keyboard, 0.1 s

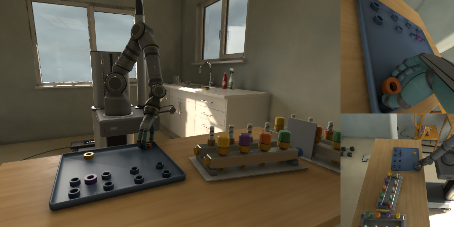R -89 285 740, 0 100 0, -43 0 -90, 37, tips 13 15 104, 20 64 105, 5 64 106. Base. Camera 307, 0 21 98, 100 0 0

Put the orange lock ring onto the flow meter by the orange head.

> x10
